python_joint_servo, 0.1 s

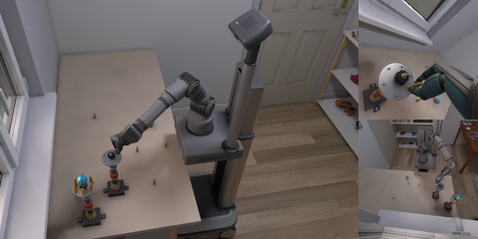R joints -43 28 -9 84 -34 74 106, 489 185 277, 1 0 -100, 51 -86 0, 0, tips 13 30 104, 13 49 105, 6 38 54. Torso joints 574. Base. Camera 467 1190 1453, -17 -69 -70, -98 19 5
arm.servo_j([-0.756, 0.491, -0.162, 1.471, -0.595, 1.289, 1.848])
arm.gripper.move(0.000)
arm.move_thumb(0.013, 0.030, 0.104)
arm.move_index(0.013, 0.049, 0.105)
arm.move_middle(0.006, 0.038, 0.054)
torso.move(0.574)
base.move(0.000, 0.000, 0.000)

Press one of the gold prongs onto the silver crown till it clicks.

arm.servo_j([-0.755, 0.511, -0.162, 1.488, -0.594, 1.263, 1.865])
arm.move_thumb(0.018, 0.063, 0.085)
arm.move_index(0.020, 0.016, 0.084)
torso.move(0.573)
